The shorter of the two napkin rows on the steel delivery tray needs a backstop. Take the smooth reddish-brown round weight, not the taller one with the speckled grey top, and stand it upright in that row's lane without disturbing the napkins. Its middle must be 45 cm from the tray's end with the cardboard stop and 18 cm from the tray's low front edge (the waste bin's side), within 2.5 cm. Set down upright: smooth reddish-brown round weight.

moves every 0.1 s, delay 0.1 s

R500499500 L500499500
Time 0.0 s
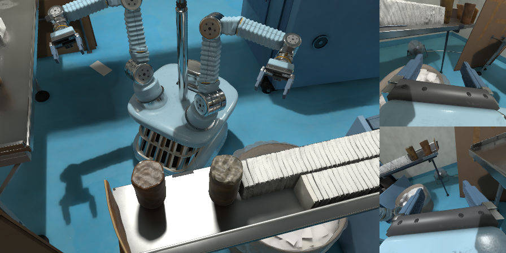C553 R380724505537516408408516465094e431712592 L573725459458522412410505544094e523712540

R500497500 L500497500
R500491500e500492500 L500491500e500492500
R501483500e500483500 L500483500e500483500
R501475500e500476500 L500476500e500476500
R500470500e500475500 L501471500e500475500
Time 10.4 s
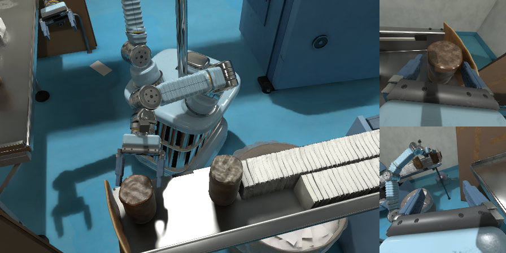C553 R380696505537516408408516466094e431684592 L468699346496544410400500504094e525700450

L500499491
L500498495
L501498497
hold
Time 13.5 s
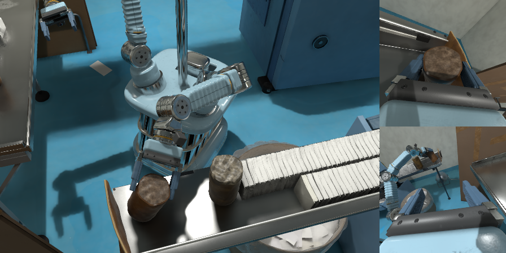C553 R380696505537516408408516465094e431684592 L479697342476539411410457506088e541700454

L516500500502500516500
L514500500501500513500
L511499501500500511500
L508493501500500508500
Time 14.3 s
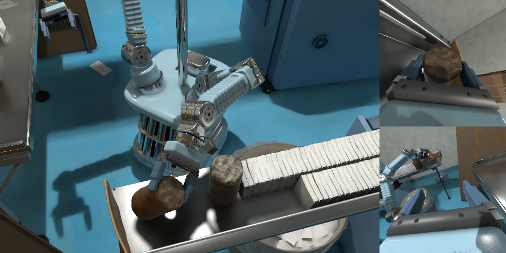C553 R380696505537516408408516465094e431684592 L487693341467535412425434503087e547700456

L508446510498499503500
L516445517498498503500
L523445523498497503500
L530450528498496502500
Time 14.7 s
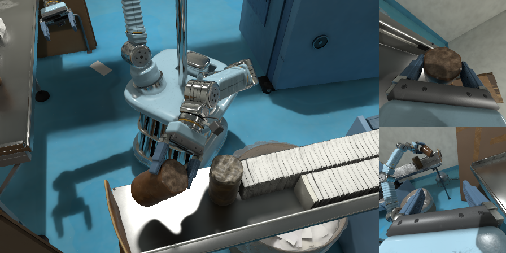C553 R380696505537516408408516465094e431684592 L490677344468534412425434502087e543698456

L534456530498496502500
L539462529498495502500
L545466528499495502500
L551472523499494502500
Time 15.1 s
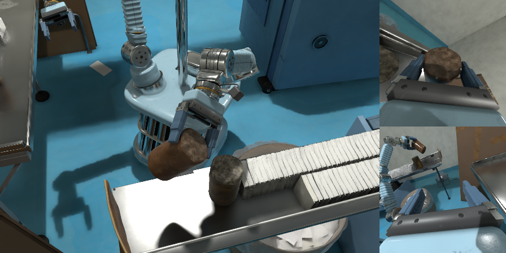C553 R380696505537516408408516465094e431684592 L505660356473534410425434498087e545692466

L554478519498493502500
L558485513498493502500
L560490509499492502500
L561495505499492502500
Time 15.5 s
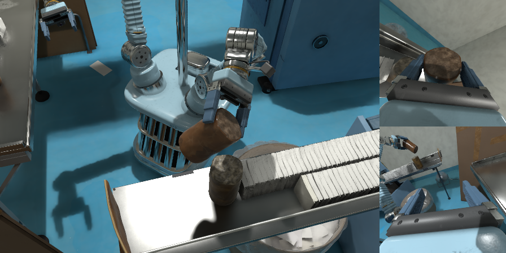C553 R380696505537516408408516465094e431684592 L523655362479533408426434493087e549690473

L560499501498492502500e517501512
L555504496498493502500e520506504
L549508490499493502500
L538512484499495502500
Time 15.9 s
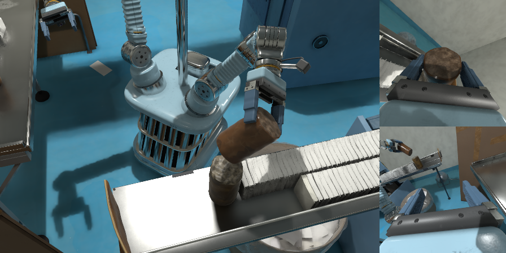C553 R380696505537516408408516465094e431684592 L545656363488533406427433486087e555690477

L530516479498496502500
L523521473498497502500
L518524470498497501500
L511523472
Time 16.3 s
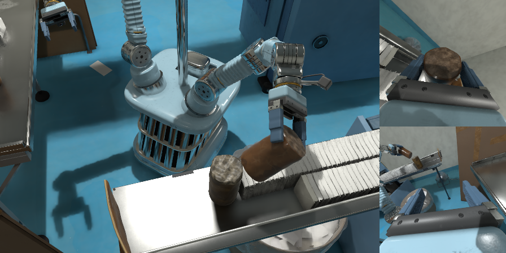C553 R380696505537516408408516465094e431684592 L559664355494533406428433481087e560694472

L506519477499499502500
L503511484
L500505489
L499500495
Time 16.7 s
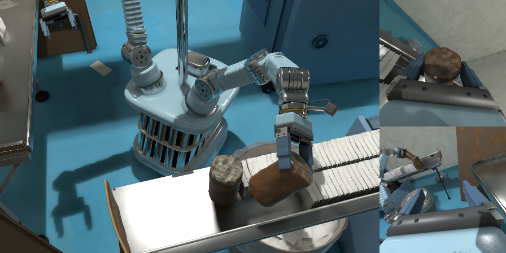C553 R380696505537516408408516466094e431684592 L563675344496534406428434479087e562700464

L499498498
hold
L499494502497500502500
hold
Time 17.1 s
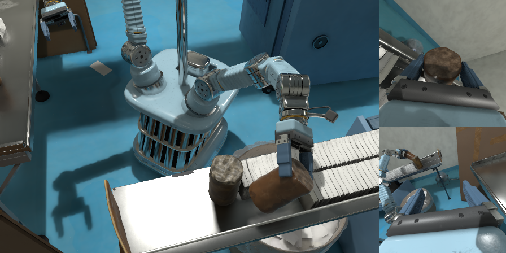C553 R380696505537516408408516466094e431684592 L563676342496534406428434479087e562701464

hold
L500494502498500503500
hold
hold
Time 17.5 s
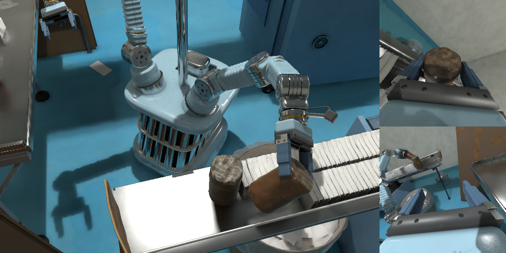C553 R380696505537516408408516465094e431684592 L563676342496533406429433480087e562701465

L499496503
L499500504
L499506504
L499511504498500502500
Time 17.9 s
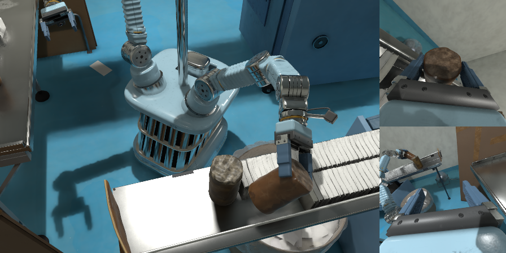C553 R380696505537516408408516465094e431684592 L563678342495532405429432480087e564700467

L499515504
L498517505
L498518504
L498518504498500501500
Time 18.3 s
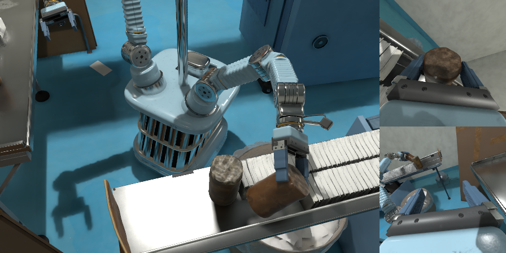C553 R380696505537516408408516465094e431684592 L563685343495532405429432481087e567699472

L499515503499500499500
L500512504500500497500
L502508503501500492500
L503505504502500488500
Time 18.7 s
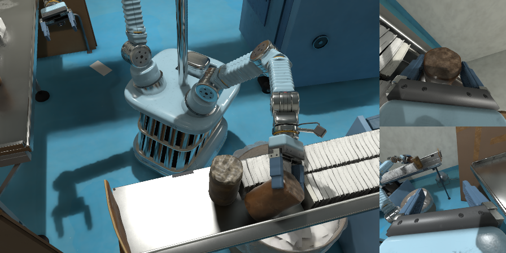C553 R380696505537516408408516465094e431684592 L562693343497533406427434480087e568697476

L504499504503500484500
L503495505503500483500
L504493504503500482500
L505494504503500481500
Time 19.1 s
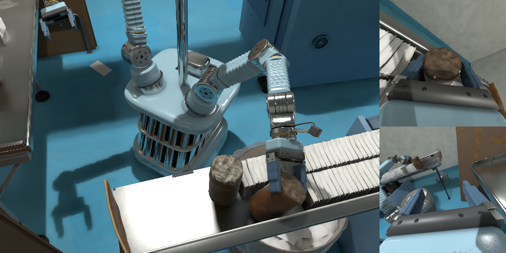C553 R380696505537516408408516466094e431684592 L564696344505539408414455476087e565696475

L506495504504500481500
L505497505504500481500
L504498504503500484500
L503499504503500487500
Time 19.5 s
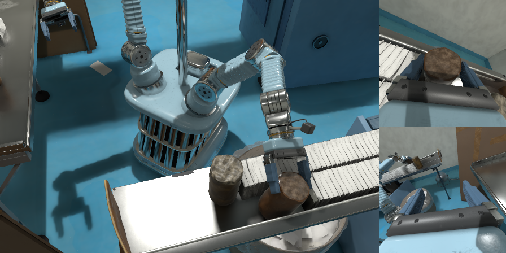C553 R380696505537516408408516466094e431684592 L566696345516542411405480474087e562695474

L503499503502500490500
L503499503502500492500
L502498503501500494500
L502499503501499495500
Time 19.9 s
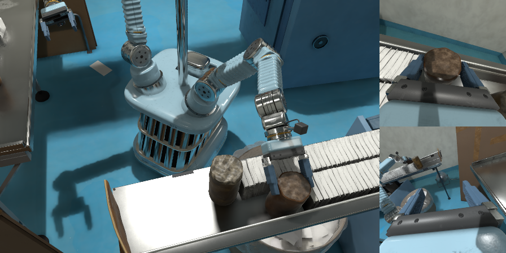C553 R380696505537516408408516465094e431684592 L567697346521543412404493474087e561694474

L501499502
L500500502500500499500
hold
hold
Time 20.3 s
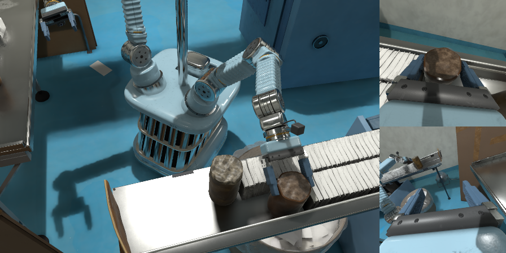C553 R380696505537516408408516465094e431684592 L567697346523543413404499474087e561694474

hold
L500495502498500502500
hold
hold
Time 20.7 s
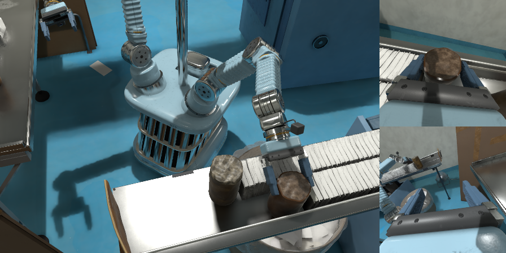C553 R380696505537516408408516465094e431684592 L567697346523542412403498474087e561694475

hold
L499495503
hold
hold
L499495502499500501500
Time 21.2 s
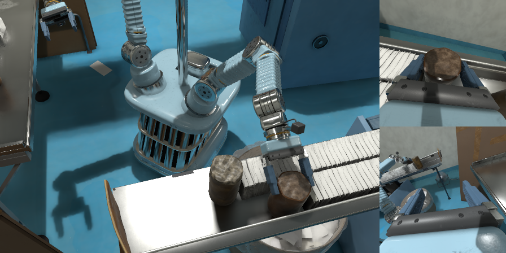C553 R380696505537516408408516465094e431684592 L567697346523542412403498474087e561693475

hold
L500498501500500500510
hold
hold
hold
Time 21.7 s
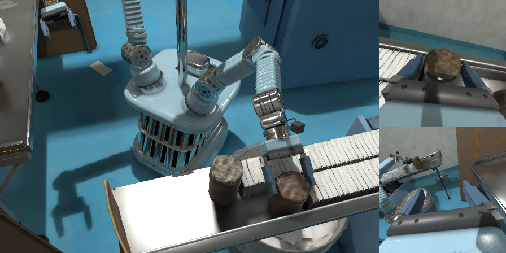C553 R380696505537516408408516465094e431684592 L567697346523542412403498474094e561694475

L500498504501499499500
L499496509502499498500
L497491517
L495485524
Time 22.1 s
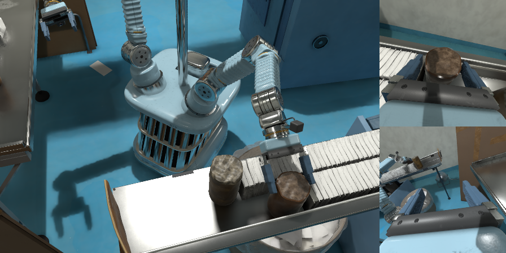C553 R380696505537516408408516465094e431684592 L567696349524543413404500473094e559692477

L492483527
L491485526501501500500
L492487524501500500500
L495481526
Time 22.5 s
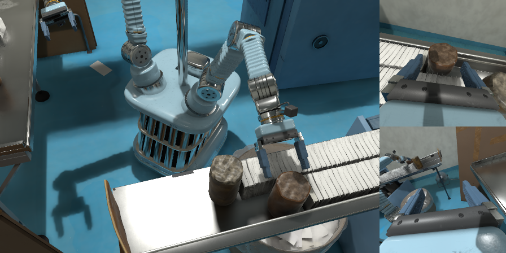C553 R380696505537516408408516466094e431684592 L564692357524544413403501474094e546684485

L495483528e481492524
L493483532500500500500e488493528
L492482534e492494531
L494483531e495496527
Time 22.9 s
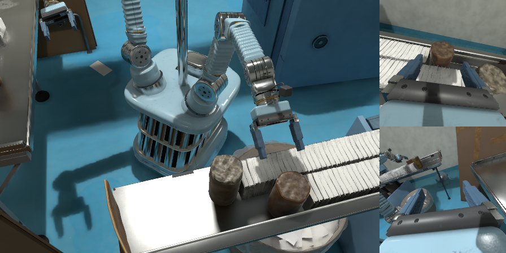C553 R380696505537516408408516465094e431684592 L561685368524543413404500474094e534679494

L496487524e499498520
L499493513
hold
hold
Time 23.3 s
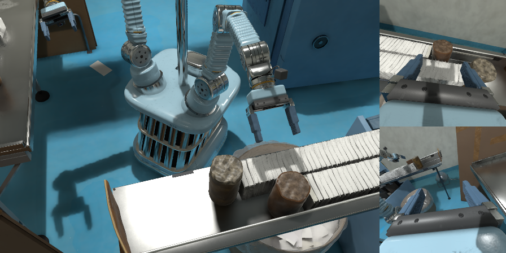C553 R380696505537516408408516465094e431684592 L559681376524543413404500474094e533678503

hold
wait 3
L499499501
hold
hold
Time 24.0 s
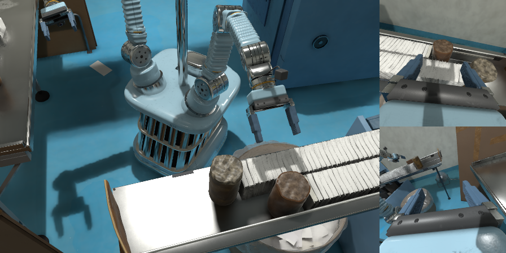C553 R380696505537516408408516465094e431684592 L559681376524544413404500473094e533678503

hold
hold
hold
hold
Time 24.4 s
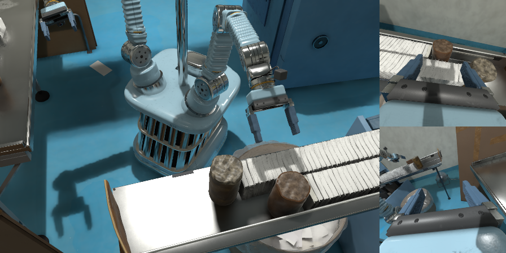C553 R380696505537516408408516465094e431684592 L559681376524544413404500473094e533678503

hold
hold
hold
hold
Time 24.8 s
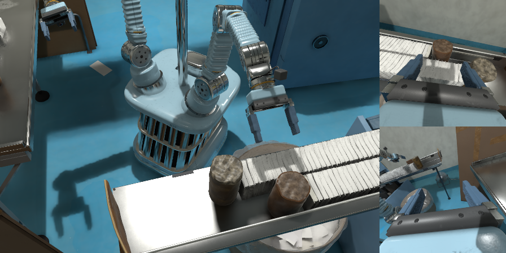C553 R380696505537516408408516465094e431684592 L559681376524544413404500473094e533678503

done
